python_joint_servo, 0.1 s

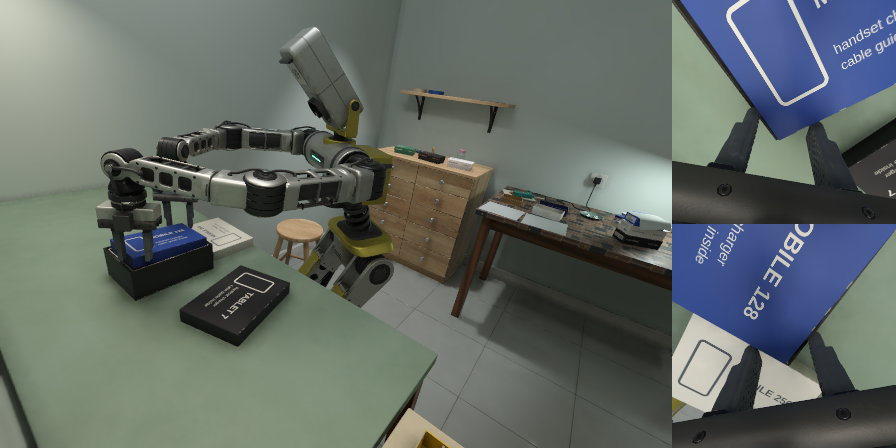R joints 92 7 -90 67 92 -89 -16, 513 6 97, 1 4 -100, 97 -25 0, 44. L joints 89 18 -82 48 82 -96 -75, 603 182 106, 2 4 -100, -97 25 -1, 44. Torso joints 335. Base. Camera 474 933 526, -40 -82 -41, -91 39 11
right.servo_j([1.603, 0.127, -1.565, 1.163, 1.612, -1.554, -0.282])
right.gripper.move(0.044)
left.servo_j([1.561, 0.323, -1.430, 0.845, 1.423, -1.669, -1.310])
left.gripper.move(0.044)
torso.move(0.335)
base.move(0.000, 0.000, 0.000)

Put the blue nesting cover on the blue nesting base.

right.servo_j([1.612, 0.101, -1.576, 1.145, 1.598, -1.565, -0.275])
left.servo_j([1.545, 0.343, -1.415, 0.867, 1.438, -1.651, -1.315])
